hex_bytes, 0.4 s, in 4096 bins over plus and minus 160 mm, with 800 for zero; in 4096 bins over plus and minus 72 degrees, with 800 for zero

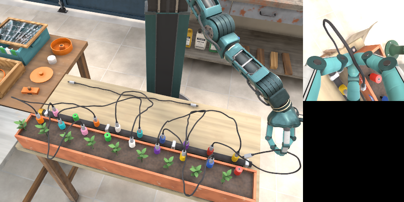R 440 783 413, 3 78 -63, -94 -18 -27, 0, tips 0 -7 150, 6 3 150, -6 3 150. Base. Camera 982, 0 78 63, 100 0 0

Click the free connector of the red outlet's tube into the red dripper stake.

8188057D9800800800FFF800800800800800800800800800800800800
